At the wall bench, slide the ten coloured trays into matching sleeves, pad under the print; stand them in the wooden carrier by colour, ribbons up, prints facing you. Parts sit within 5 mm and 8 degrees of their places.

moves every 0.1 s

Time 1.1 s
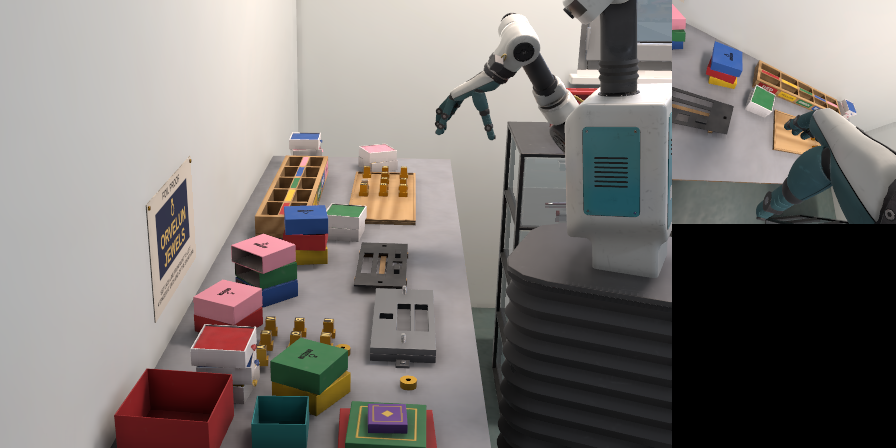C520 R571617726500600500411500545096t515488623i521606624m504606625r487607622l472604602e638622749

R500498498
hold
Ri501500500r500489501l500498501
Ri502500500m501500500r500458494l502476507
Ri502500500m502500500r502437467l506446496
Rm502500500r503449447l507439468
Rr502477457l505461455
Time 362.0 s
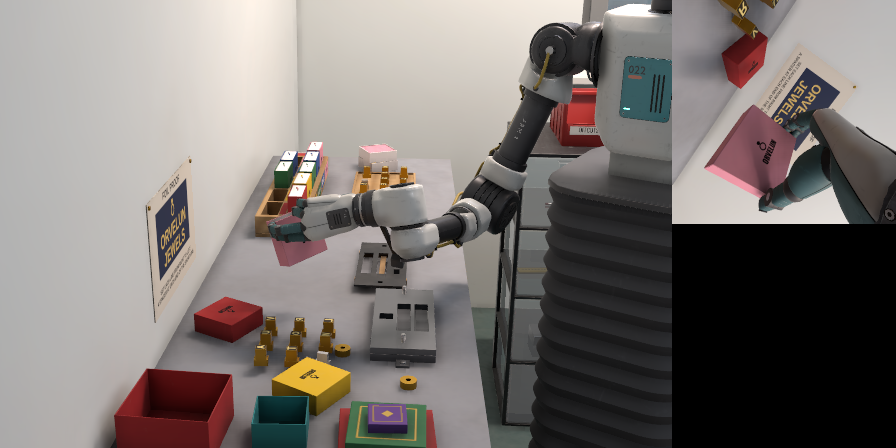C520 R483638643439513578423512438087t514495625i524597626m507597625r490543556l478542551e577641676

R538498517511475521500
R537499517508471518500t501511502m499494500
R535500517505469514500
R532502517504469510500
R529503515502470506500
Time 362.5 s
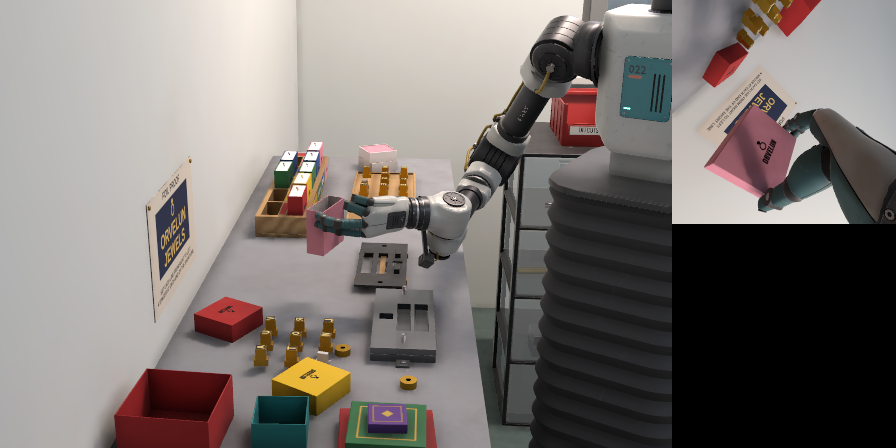C520 R500637651409486538461502408087t515495625i524597626m506597625r490543556l478542551e587630720

R526504513501471503500
R523505511500473500500
R520507510499476498500
R516510508499480497500
R511512505500486497500
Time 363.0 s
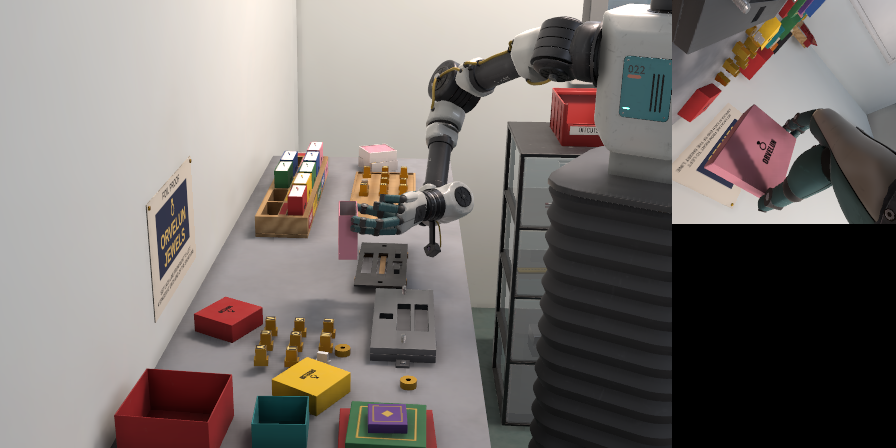C520 R510641655401488497503500400087t515495625i524597626m506597625r490543556l478542551e567594739

R506510503500492498500
hold
hold
hold
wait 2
R499500498
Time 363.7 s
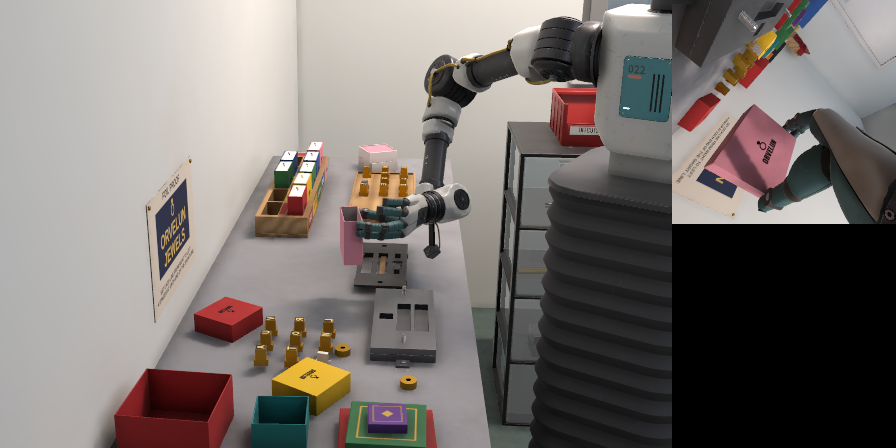C520 R511643655401490493508500400087t515495625i524597626m506597625r490543556l478542551e565591739

R498500497
hold
hold
R500499498
B500500497
B500500488
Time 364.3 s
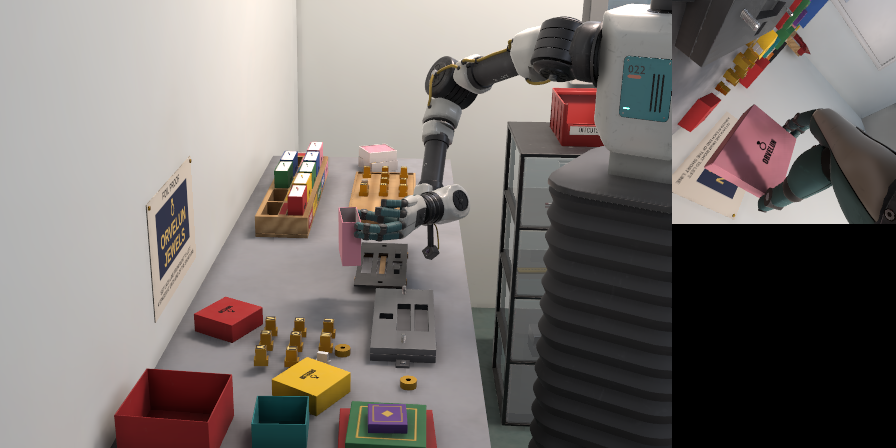C520 R511643655401490493507500400087t515495625i524597626m506597625r490543556l478542551e565592739

B500500475
B501499462
B501499451
Rt499511502m500494501 B501499442
B501499434
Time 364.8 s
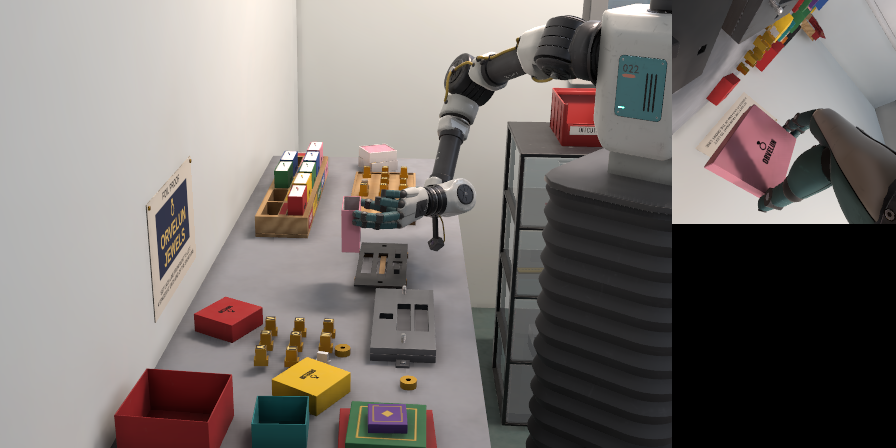C520 R512643675401490508492500400087t515495625i524597626m506597625r490543556l478542551e579592750

B501499429
B501499424
B501499422
B501499421
B500499425
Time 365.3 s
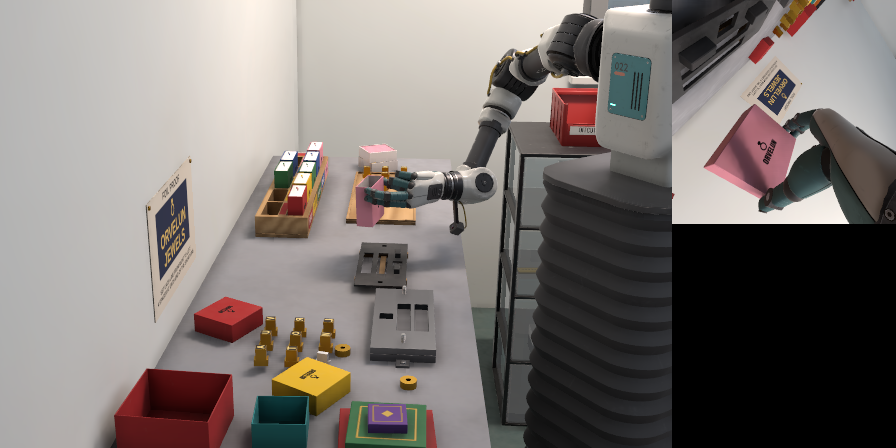C520 R524643711407490535465500406087t514494625i524596626m506597626r490543556l478542551e609592765

B500499430
B501499436
B501499444
B501499454
B500499465
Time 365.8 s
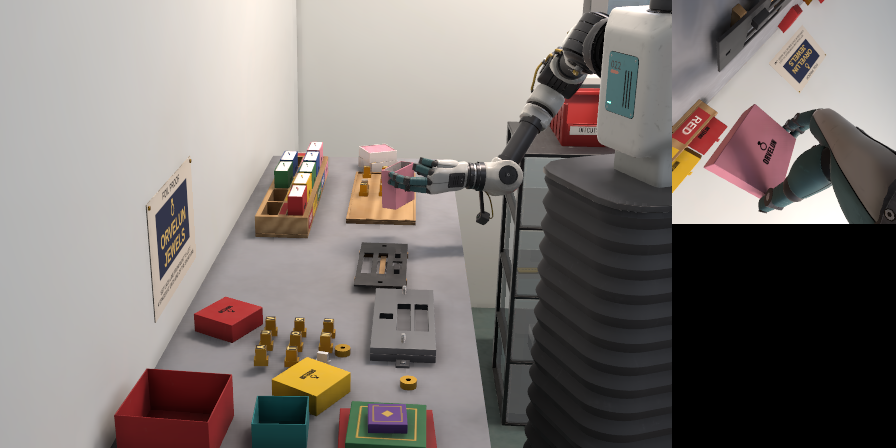C520 R540643737417490555445500416087t514494625i524596626m506597626r490543556l478542551e635592770

B500500478
B500500490
hold
hold
hold
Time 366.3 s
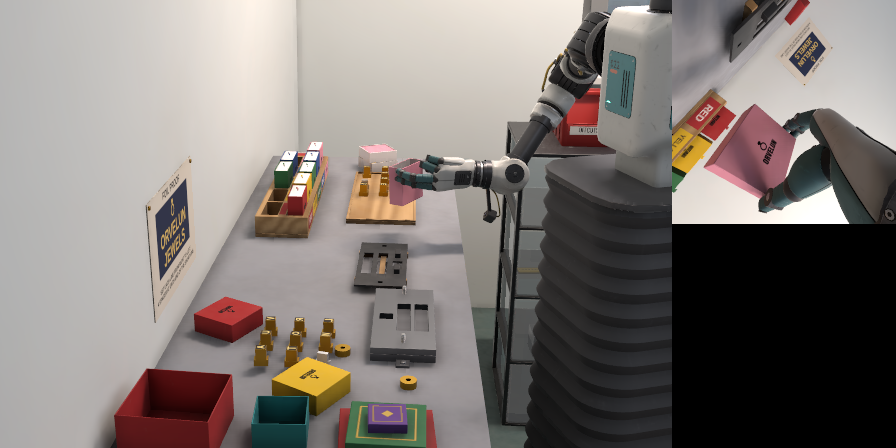C520 R544643741419490558442500419087t514494625i524596626m506597626r490543556l478542551e640592771

hold
R500499499
Rt501511502i499493502m500494500
hold
hold
hold
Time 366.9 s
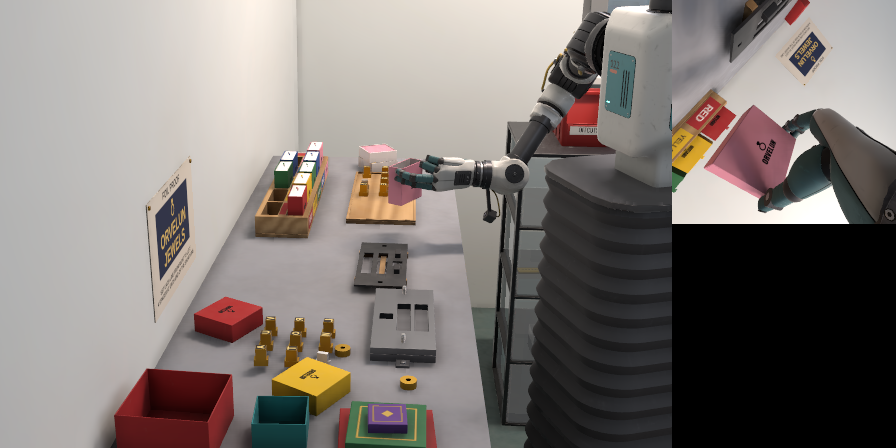C520 R544643741419490558442500419087t515494625i523596626m506596626r490543556l478542551e640592771

R500507498
R500516497501499501500
R500528496501498501500
R500536495500497501500
R500537496
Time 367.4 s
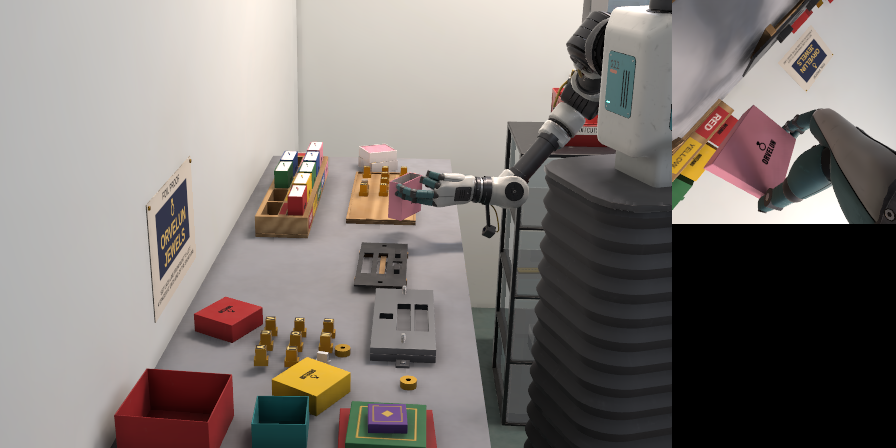C520 R544654740418488556443500418087t515494625i523596626m506596626r490543556l478542551e648605763

R499532497500499500500
R499522498
R499515499t500509502i500494501m500496500
R499507499t500503501i500498500m500499500
Rt500499500i500501500m500501500
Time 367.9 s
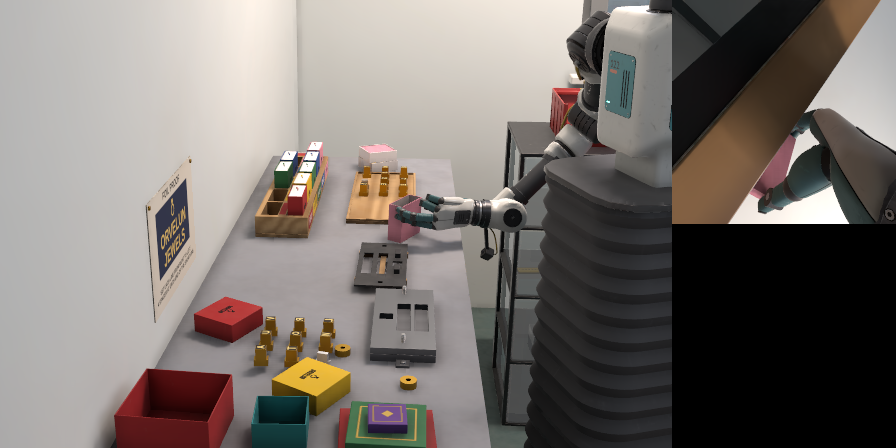C520 R544665739418487556444499417089t514493625i523596626m506596626r490543556l478542551e650615755

R500499499t501498499i500503500m500503500
Rt501497499i500505499m500505500
Rt501497499i500506498m500509499r500498504l500498504
Rt500497499m500507499r500499503l500499503
Ri500504499r500498507l501498506
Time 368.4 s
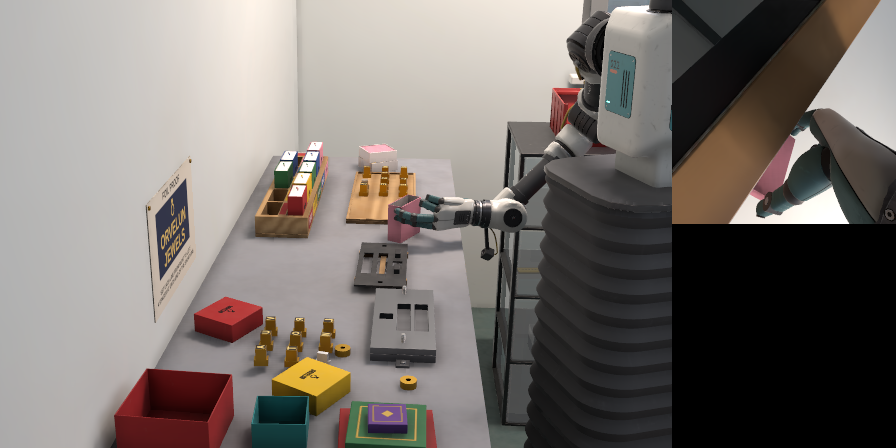C520 R544666739418488556444500417096t515489623i523604625m506605625r490542559l478540554e650615755

Rr500499504l501500503
Rr500500504l500500503
Rr500500502l500500502
Rr500500502
Rr500500502
Rr500500502l501500501
Rr500499501
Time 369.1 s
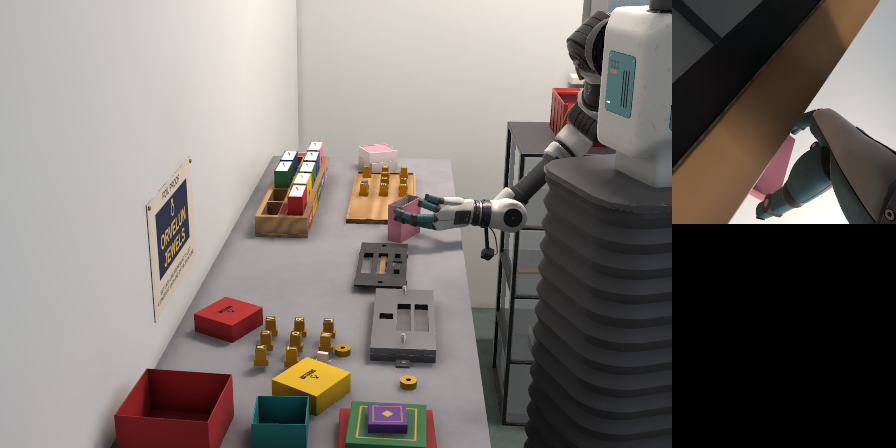C520 R544665739418488556444500417096t515488623i523606624m506606625r490540566l479539559e650615755

Rr500499501
Rl500499501
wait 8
R505494495
R511489492
R511483491
R507477495500501500500
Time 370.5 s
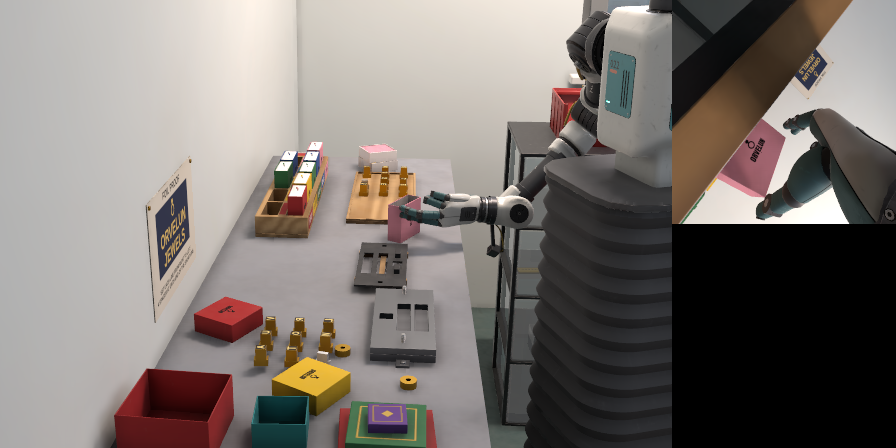C520 R547662737418488556444500417096t515488623i523606624m506606625r490540566l479539560e652612757

R498470502500504502500
R490465510499508503500
R481460520498513504500
R475458529497517505500
R472460536497520505500
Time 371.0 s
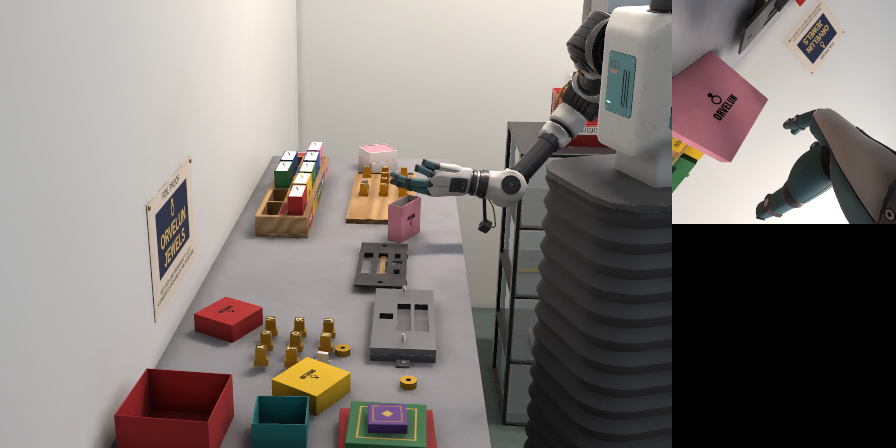C520 R542644746429486569431494428096t515488623i523606624m506606625r490540566l479539560e646603764

R472463540496522504500
R474467544495524503500
R475470548493526502500
R478475551491528500500
R480480553489529499500
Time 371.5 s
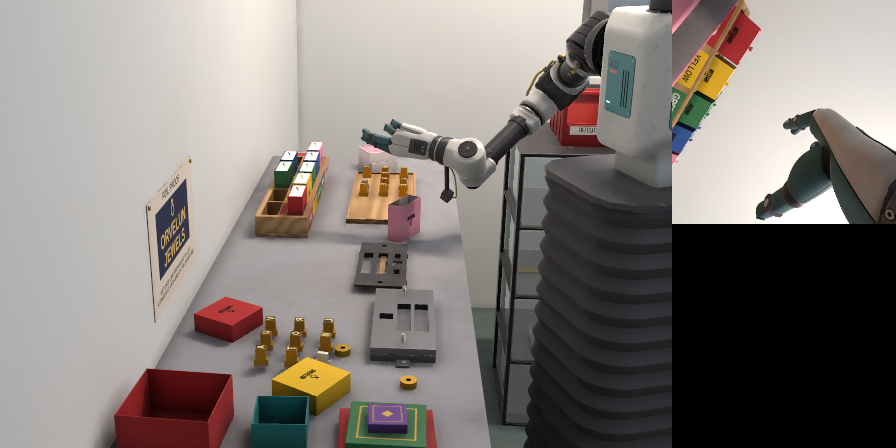C520 R530629771465494593408486464096t515488623i523606624m506606625r490540566l479539560e631598769

R483487552486529496500
R486494549483528494500
R489502541480526491500
R491509532478523490500
R491515521475518489500
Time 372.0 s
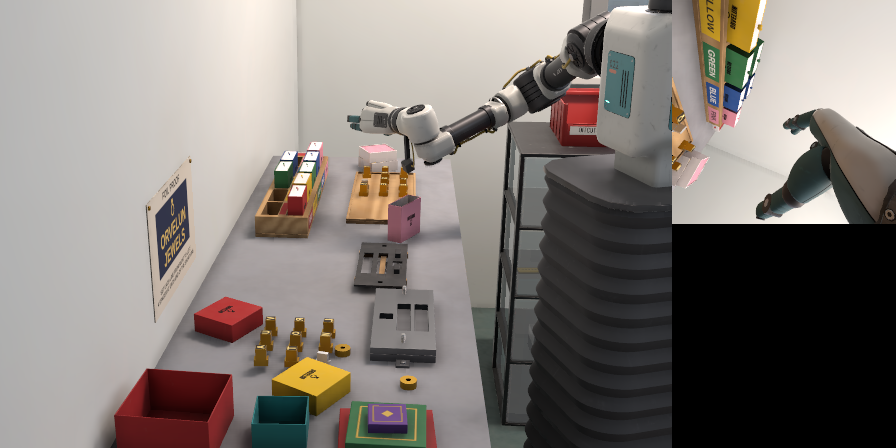C520 R525629794512525596401496514096t515488623i523606624m506606625r490540566l479539560e618602766

R490519512473515488500
R488521502471511488500
R486523492469507488500
R483521482469502490500
R480519474468498491500
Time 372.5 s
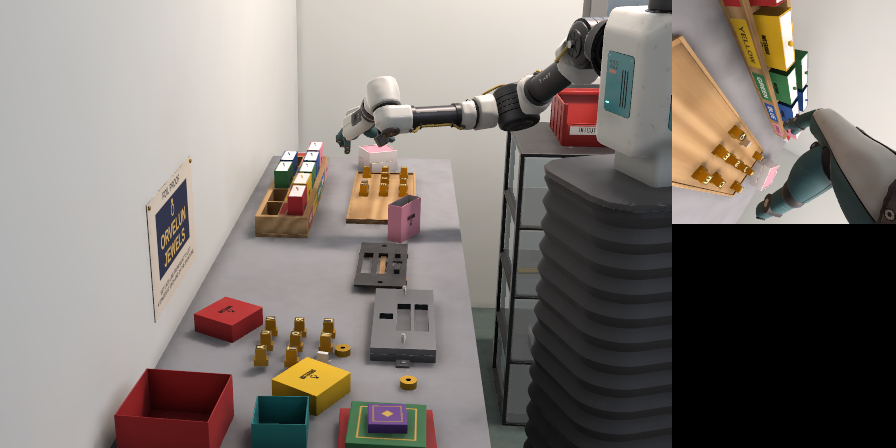C520 R520642793537563568407529524096t515488623i523606624m506606625r490540566l479539560e603610757

R478514467468495493500
R476510461468492495500
R475505457469489497500
R474501454469487500500
R473495452470485502500
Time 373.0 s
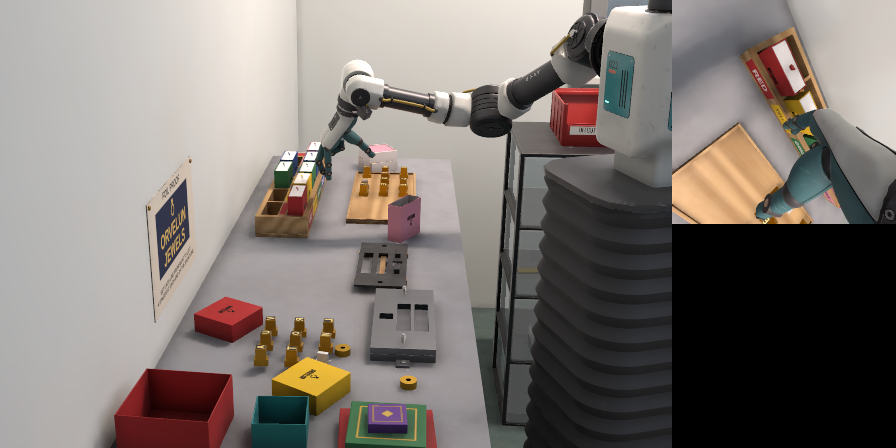C520 R507649772536588531410541488096t515488623i523606624m506606625r490540566l479539560e588610748

R473490451471484504500
R474486450472483506500
R475484451473482508500
R478485455476482510500
R482488461479485510500
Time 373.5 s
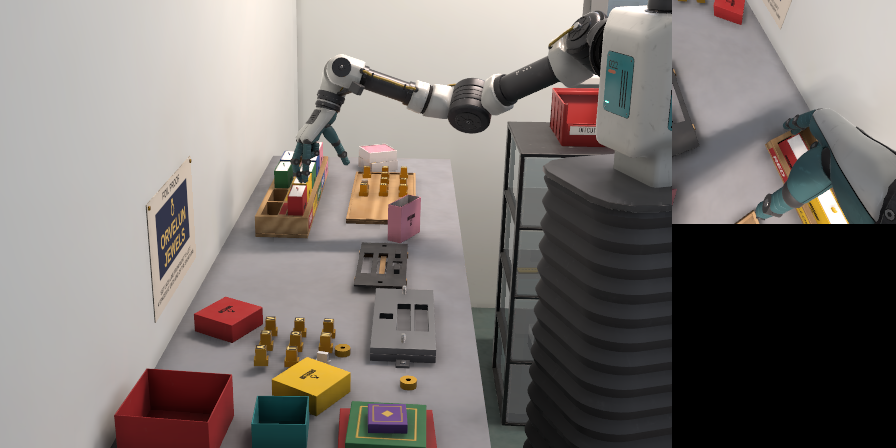C520 R492643746522597494418516445096t515488623i523606624m506606625r490540566l479539560e576605742

R488498472485489508500
R494506483491493505500
R499506492496497503500
hold
hold
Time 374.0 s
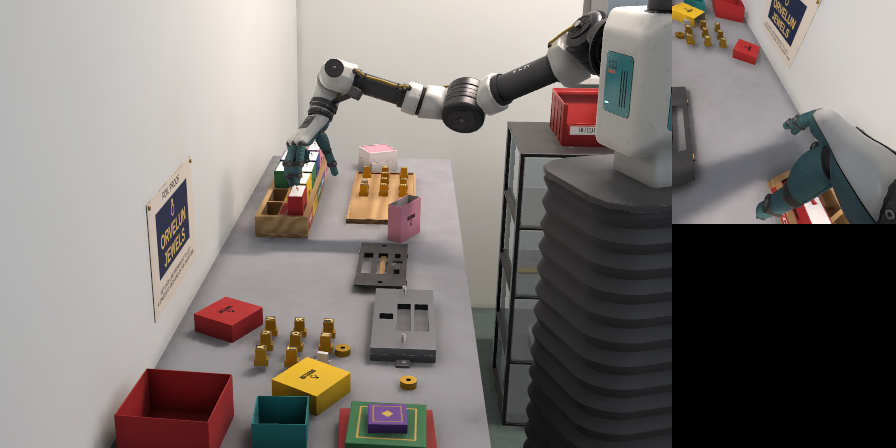C520 R488645737515597481424499435096t515488623i523606624m506606625r490540566l479539560e573604739

R502498500
hold
hold
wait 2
R503497499
R504497499
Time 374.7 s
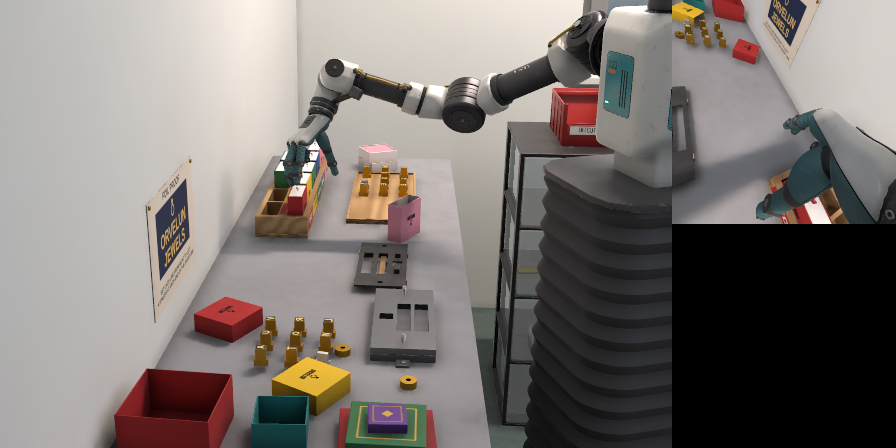C520 R488644737515597481424500435096t515488623i523606624m506606625r490540566l479539560e573604739

R504497499
hold
hold
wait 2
B500498499
B499495498
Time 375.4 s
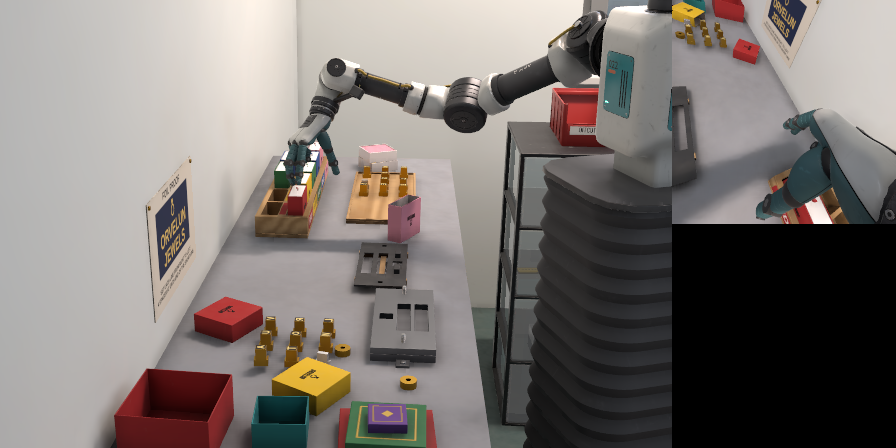C520 R489644738515597482424500435096t515488623i523606624m506606625r490540566l479539560e574605740

B499490496
B498485494
B498481491
B497476489
B497472487
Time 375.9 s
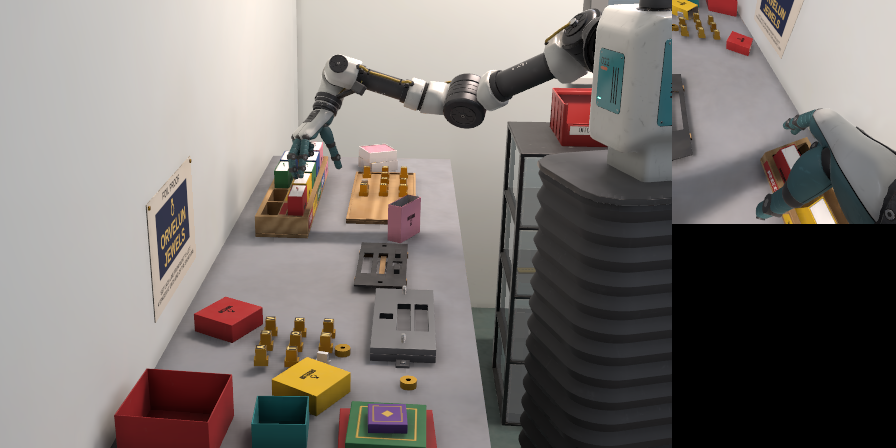C520 R490644752515597481422500438096t515488623i523606624m506606625r490540566l479539560e575605750

B496468486
B496465484
B496461483
B495458481
B494456480
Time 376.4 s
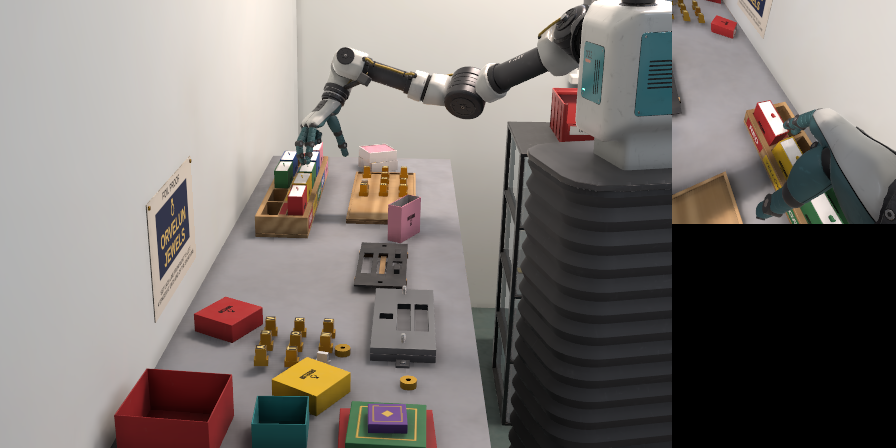C520 R494644782513597480418500443096t515488623i523606624m506606625r490540566l479539560e579605773

B494454479
R502497499500500500500 B494452479
B494451478
B494451478
R502498498 B494450478
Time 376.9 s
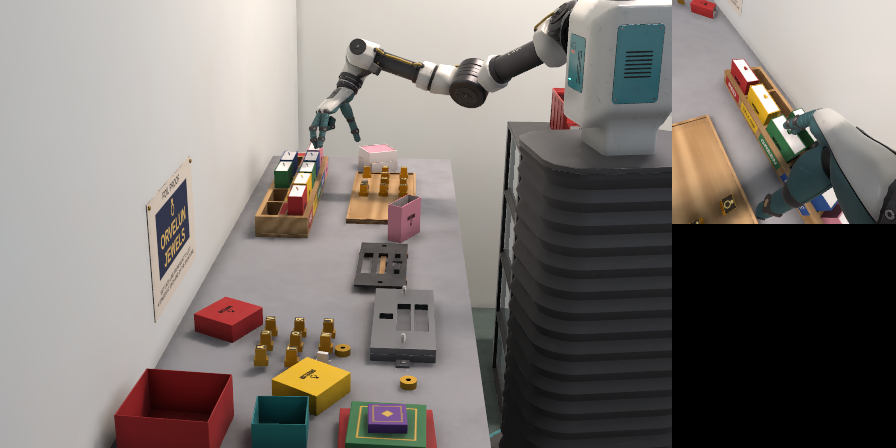C520 R503644820512597479414500449096t515488623i523606624m506606625r490540566l479539560e586604804

B494450478
B494451478
B494453478
B494455479
B495456480
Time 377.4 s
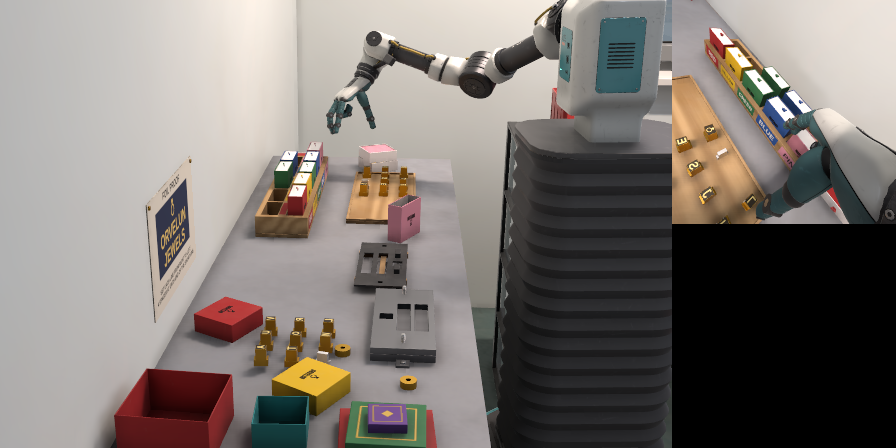C520 R514644856510597478410500457096t515488623i523606624m506606625r490540566l479539560e596605834

B495458482
B495461483
B496465484
B497469486
B497472488
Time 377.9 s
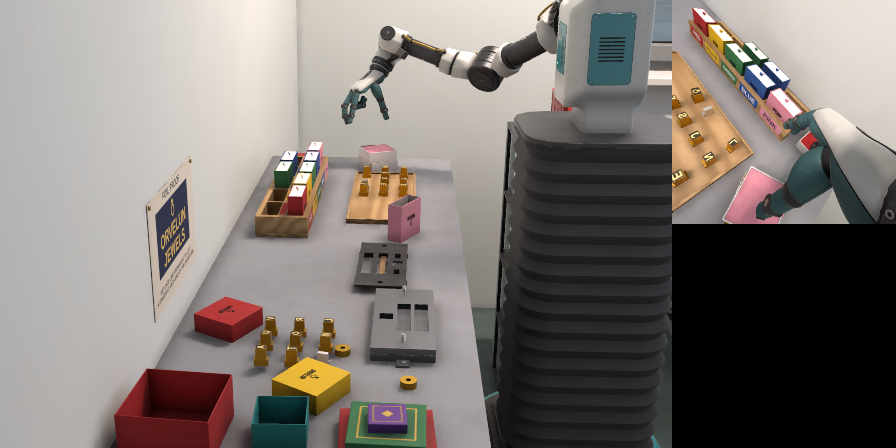C520 R524644883509597477408500462096t515488623i523606624m506606625r490540566l479539560e605605856

B497476489
B498480491
B498485493
B499490496
B499495498
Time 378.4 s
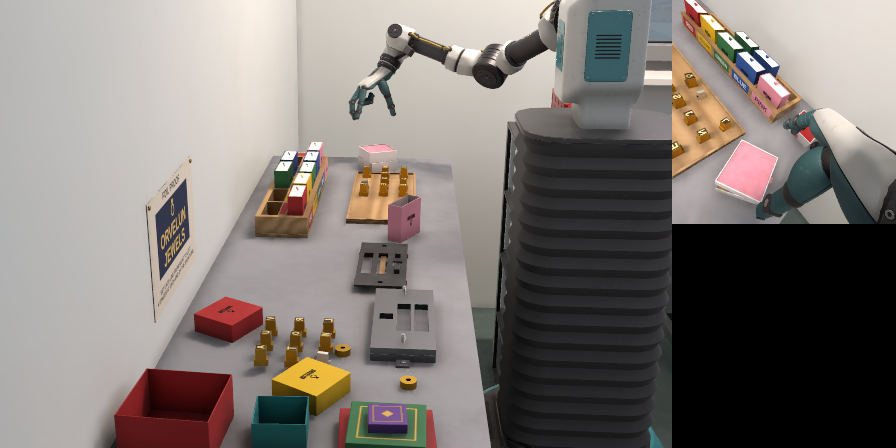C520 R529644894508597477407499464096t515488623i523606624m506606625r490540566l479539560e610605867

hold
hold
hold
hold
hold
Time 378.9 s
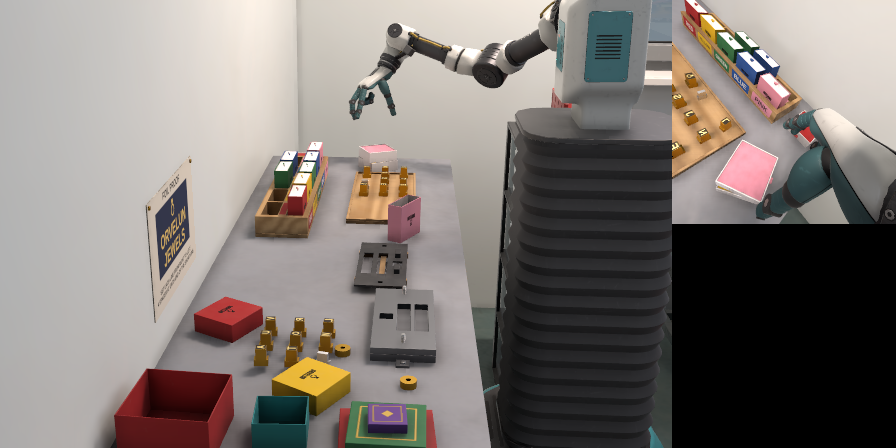C520 R529644894508597477407500464096t515488623i523606624m506606625r490540566l479539560e610605868

hold
hold
R501509497
R502521497500501500500
R502529497
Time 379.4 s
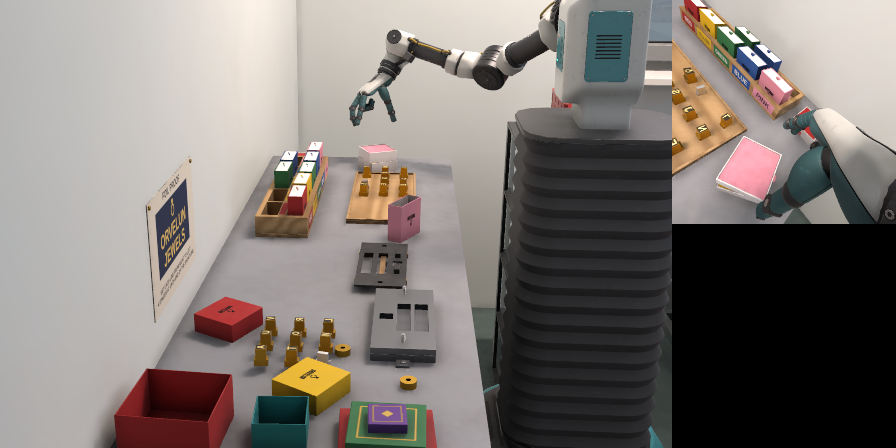C520 R530650894508597477406500465096t515488623i523606624m506606625r490540566l479539560e610606867

R501526498501501500500
R501516498
hold
hold
hold
hold
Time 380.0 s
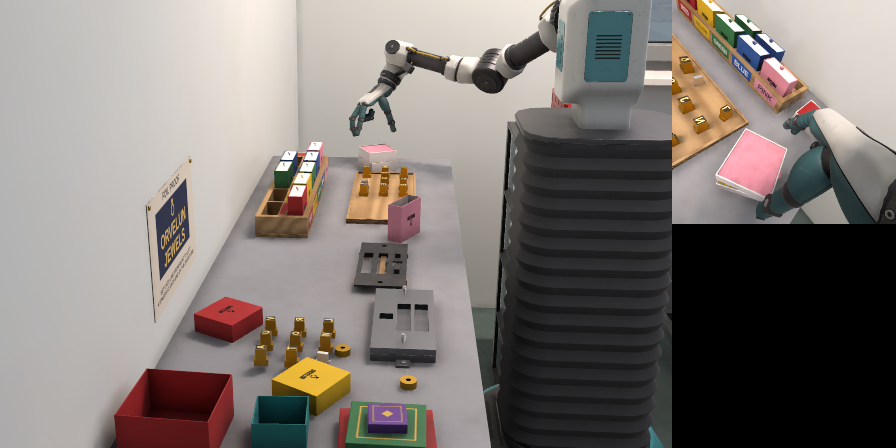C520 R530657894508597478406500466096t515488623i523606624m506606625r490540566l479539560e610608865

hold
hold
R501506499
R500515498
R500520498
R501519498500500500500
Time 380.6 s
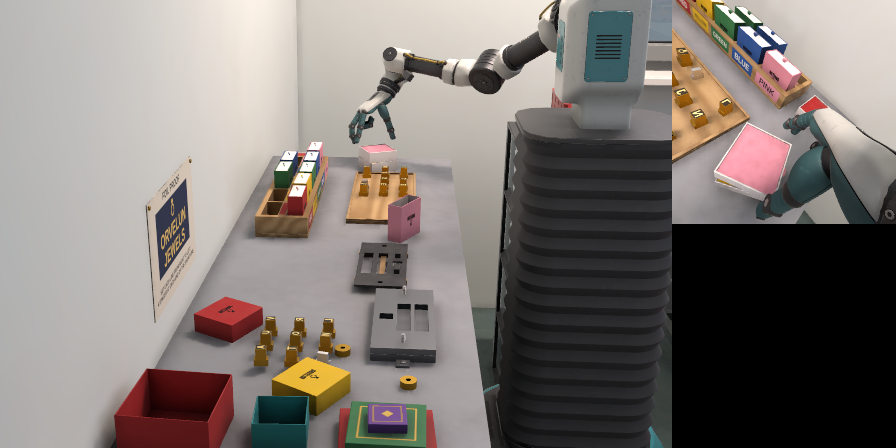C520 R529663894508597477406500466096t515488623i523606624m506606625r490540566l479539560e607608863

R501518498
R502514498
R501507498
hold
hold
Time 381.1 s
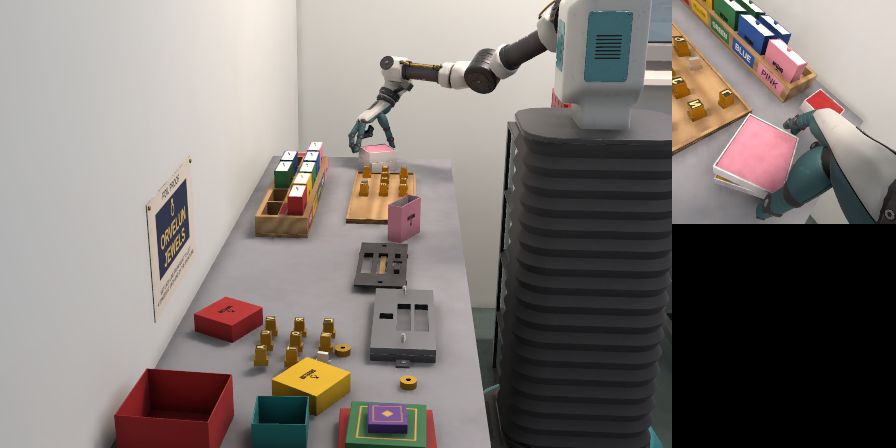C520 R529669893508597477406500466096t515488623i523606624m506606625r490540566l479539560e604607861

Rt500510501i500495501m500494500
Ri500488501m500488500
Rt500509501i500488500m500488500
Rt500505500i500496499m500495500
Rt500505501i500501500
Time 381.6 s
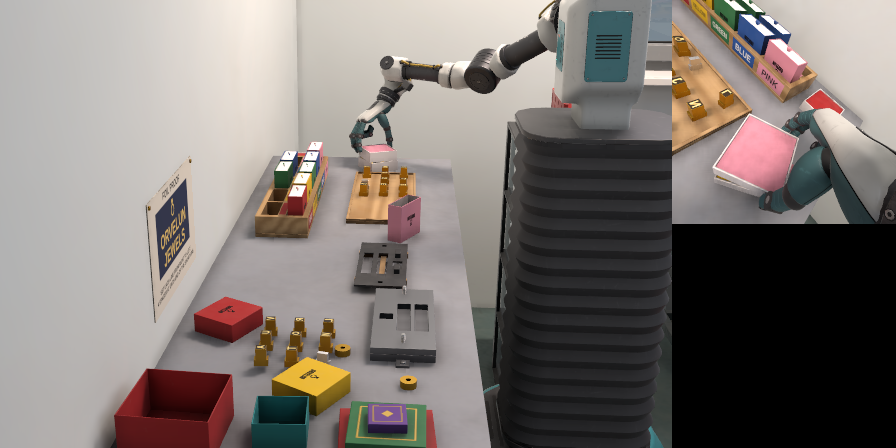C520 R529669894508597477406500466084t515497624i523596625m506596625r490540566l479539560e604607861

Rt500511501i500498501m500498500r500500498l500501498
Rt500515501i500493501m500494500r500500497l501500497
Rt500516501i500491501m500492500l501500497
Rt501516501i500490501m500490500r500500497l501501497
Rr500500497l501500497
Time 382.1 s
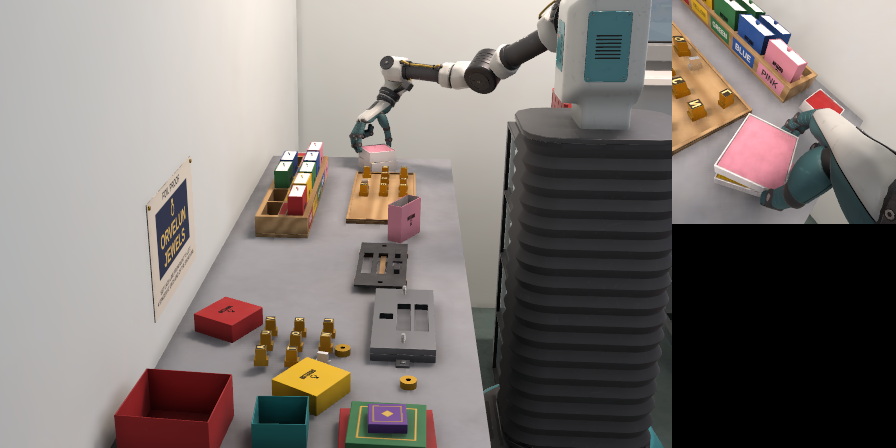C520 R529669894508597477406500466080t515500624i524595625m506595625r490540562l479540556e604607861

Rr500500497l500500498
Rr500500497l500500498
hold
Ri499492501r500501497l500501498
R502493498
R502484498
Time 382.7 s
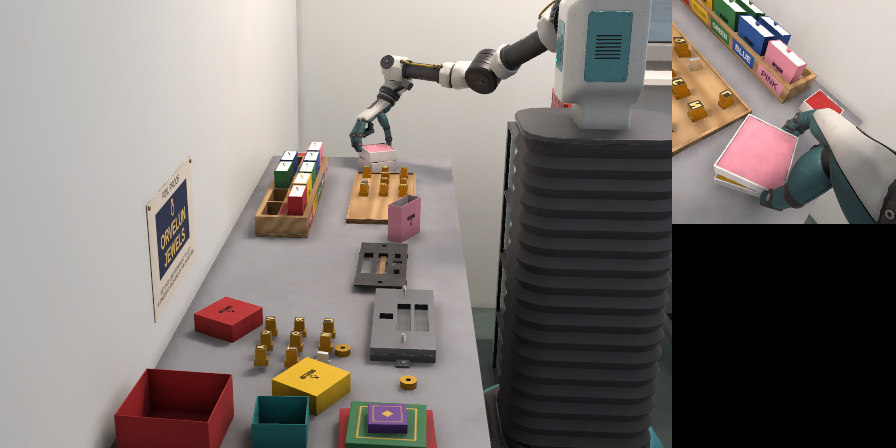C520 R529668894508597477406500466080t515500624i523595625m506595625r491541558l479540552e604608862

R500478498505497501500m500492500r499501499l500501499
R497478495512493504500
R494480490519488507500
R492482485524484509500r500501499l500501499
R490482479527482511500
